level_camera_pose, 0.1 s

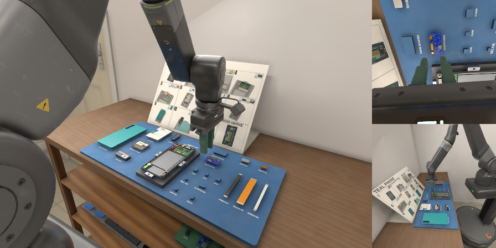R 65 330 538, 2 100 4, -56 4 -83, 23. Camera 384, 0 43 90, 100 -1 0
R516582385502600504444504417023

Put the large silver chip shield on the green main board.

R527583383502600502444503417023
